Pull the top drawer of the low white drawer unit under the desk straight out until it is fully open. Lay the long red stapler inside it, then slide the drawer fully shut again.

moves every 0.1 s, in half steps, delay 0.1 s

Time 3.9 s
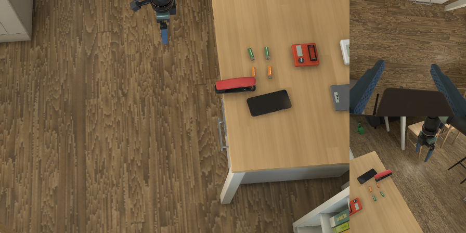C570 R489844451500600500506500400080e462784522

hold
R502500499
R508504498500504496500
R517508494501512490500e496506493
R528512492501520483500e491512489
R538516489504528476500e489514486
R547516485508534471500e490514483
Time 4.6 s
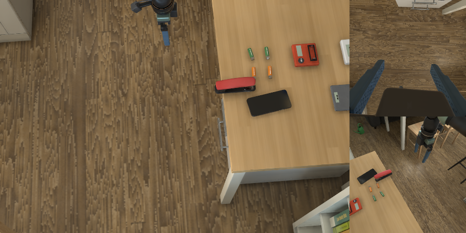C570 R492845450507600500497500400080e461785521

R554514481510540466500e486516481
R559510481514548461500e481518481
R560506480522552459500e479520477
R557498475528556457500e478522476
R553490472531556455500e477520477
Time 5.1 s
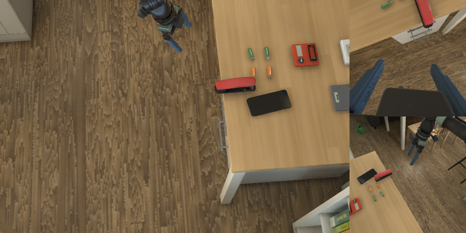C570 R507849446539592503461520410080e458790515

R547482469536556455500e475520478
R539474467540556457500e473518479
R530470468542552458500e474518481
R521468466542546461500e475516482
R512468467539540464500e478514483
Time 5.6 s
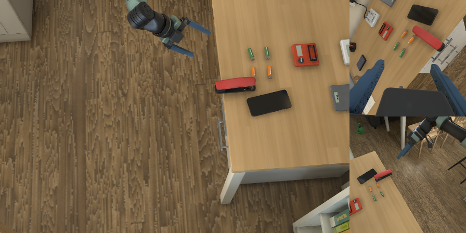C570 R519843437574568501440565453080e451795509

R507470470535532469500e480510486
R502476473531526474500e484508489
R499480479523520479500e489506493
R499488487513512487500e493504497
R500496496506504494500e496502498
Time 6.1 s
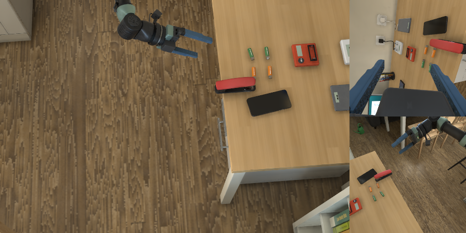C570 R521836429588546495453588494080e446797505

R499498498502502499500
hold
hold
hold
R500502500
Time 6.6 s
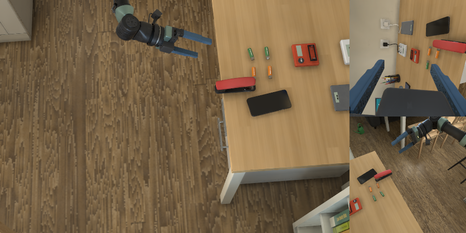C570 R520835429589544494455589498080e446798505

R500508500e499506498
R500514500e499514498
R500520500e500522500
R500526500e500528500
R500532500e500534500
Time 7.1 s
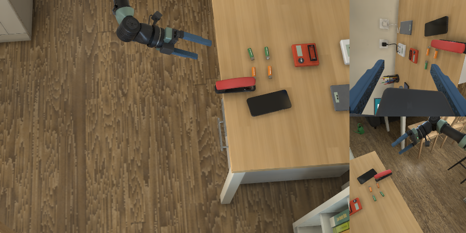C570 R520838429589544494455589497080e446800505

R500538500e500538500
R500544500e499540498
R500550500e499540498
R500546500e501540497
R500542500e502540499
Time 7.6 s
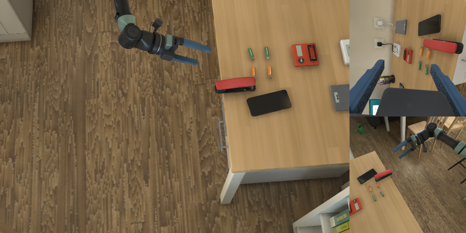C570 R521850429589544494455589497080e446811505

R500540500e500540500
R500540500e500540500
R500538500e500540500
R500540500e500540500
R500538500e500540500
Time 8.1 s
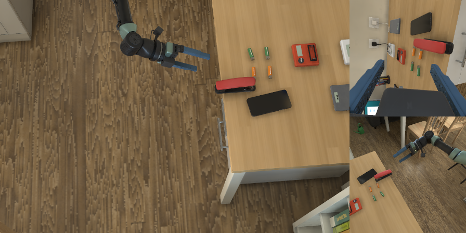C570 R520861429589544494455589497080e446822505

R500540500e500540500
R500540500e500540500
R500542500e500540500
R500540500e500540500
R500538500e500540500
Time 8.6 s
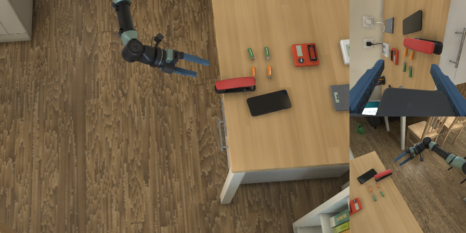C570 R520872429589544494455589497080e446833505

R500538500e500540500
R500538500e500540500
R500538500e500540500
R500542500e500540500
R500542500e500540500
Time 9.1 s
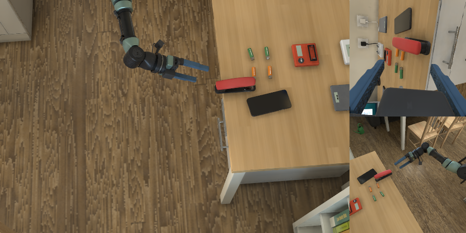C570 R520883429589544494455589497080e446844505

R500540500e500540500
R500538500e500540500
R500538500e500540500
R500538500e500540500
R500542500e500540500
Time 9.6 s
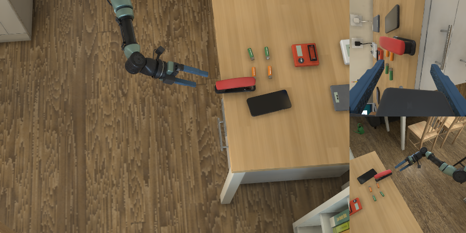C570 R520894429589544494455589497080e446855505

R500542500e500540500
R500542500e500540500
R500538500e500540500
R500538500e500540500
R500540500e500540500
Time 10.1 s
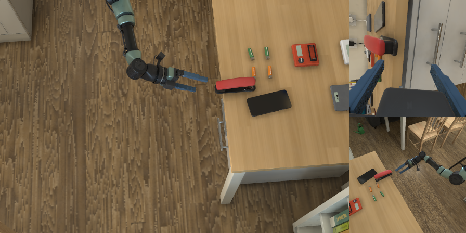C570 R520905429589544494455589497080e446866505

R500540500e500540500
R500538500e500540500
R500540500e500540500
R500542500e500540500
R500540500e500540500
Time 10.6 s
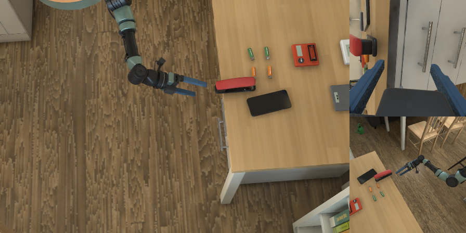C570 R521916429589544494455589497080e446877505

R500538500e500540500
R500538500e500540500
R500540500e500540500
R500538500e500540500
R500532500e501540502
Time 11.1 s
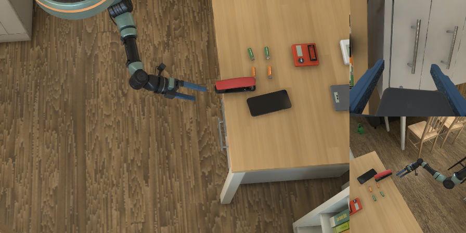C570 R521927429589544494455589497080e446888505

R500524500e503534501
R500516500e503522501
R500512500e500512500
hold
hold
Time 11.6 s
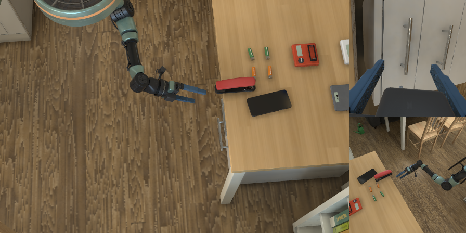C570 R521933429589544494455589497080e446895505

hold
R504504500500500500460
R512508500500500500460
R528514499500500500460
R547522497500500500473
